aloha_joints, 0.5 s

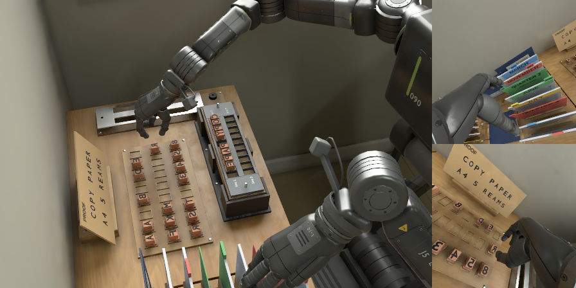R joints 76 54 -82 83 -125 55 -133, 602 -351 80, 0 0 -100, 99 -15 0, 14, tips 15 26 124, 15 67 125, 6 43 74, -10 40 66, -21 39 60. L joints 78 37 -40 97 52 -105 37, 551 229 324, -1 0 -100, -100 0 1, 96, tips 15 12 123, 21 -106 124, 4 -106 125, -13 -107 122, -28 -104 102. Torso joints 282. Base. Camera 777 508 1015, -25 -61 -75, -93 37 1
[1.367, 0.649, -0.698, 1.699, 0.911, -1.827, 0.650, 1.00, 0.015, 0.012, 0.123, 0.021, -0.106, 0.124, 0.004, -0.106, 0.125, -0.013, -0.107, 0.122, -0.028, -0.104, 0.102, 1.328, 0.946, -1.437, 1.455, -2.190, 0.965, -2.318, 0.15, 0.015, 0.026, 0.124, 0.015, 0.067, 0.125, 0.006, 0.043, 0.074, -0.010, 0.040, 0.066, -0.021, 0.039, 0.060, 0.282, 0.000, 0.000, 0.000]

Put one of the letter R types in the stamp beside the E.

[1.367, 0.650, -0.698, 1.699, 0.911, -1.827, 0.650, 1.00, 0.015, 0.012, 0.123, 0.021, -0.106, 0.124, 0.004, -0.106, 0.125, -0.013, -0.107, 0.122, -0.028, -0.104, 0.102, 1.280, 0.926, -1.449, 1.408, -2.227, 0.902, -2.304, 0.15, 0.015, 0.027, 0.124, 0.015, 0.067, 0.125, 0.006, 0.043, 0.074, -0.010, 0.040, 0.066, -0.021, 0.039, 0.060, 0.282, 0.000, 0.000, 0.000]
